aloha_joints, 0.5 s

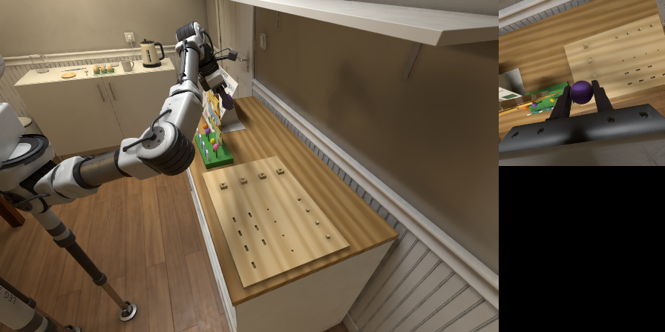R joints 29 107 -65 94 85 -105 -111, 774 158 1166, 42 -4 -91, -7 -100 1, 37. Torso joints 621. Base. Camera 561 -578 1498, 29 73 -62, 93 -37 1
[0.508, 1.864, -1.135, 1.645, 1.483, -1.840, -1.940, 0.34, 0.621, 0.000, 0.000, 0.000]

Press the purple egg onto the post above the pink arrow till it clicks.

[0.232, 2.018, -1.156, 1.417, 1.542, -1.901, -1.922, 0.31, 0.621, 0.000, 0.000, 0.000]
